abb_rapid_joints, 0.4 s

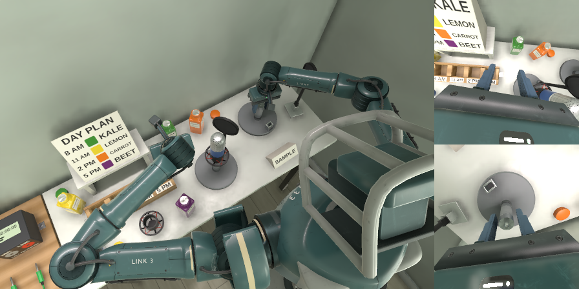R joints 86 15 -100 68 -89 78 -130, 546 -64 88, 0 1 -100, -5 100 1, 41. L joints 130 81 -120 140 -110 81 68, 397 316 257, 54 13 -83, 15 -99 -5, 48. Torso joints 346. Base. Camera 3 292 1040, 41 -14 -90, -28 -96 2
T_ROB_R: MoveAbsJ [85.9,14.8,-99.7,67.7,-89.3,78.2,-129.7], vmax, fine, tool0;
T_ROB_R: g_MoveTo 40.9;
T_ROB_L: MoveAbsJ [130.4,80.6,-119.9,139.7,-110.5,81.1,67.7], vmax, fine, tool0;
T_ROB_L: g_MoveTo 47.9;
Set_torso [345.5];
Set_base [0.0,0.0,0.0];

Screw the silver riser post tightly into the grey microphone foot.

T_ROB_R: MoveAbsJ [85.8,15.0,-99.4,68.3,-90.0,78.1,-166.9], vmax, fine, tool0;
T_ROB_R: g_MoveTo 24.9;
T_ROB_L: MoveAbsJ [130.4,80.6,-119.9,139.7,-110.5,81.1,67.6], vmax, fine, tool0;
Set_base [-0.1,0.0,0.0];
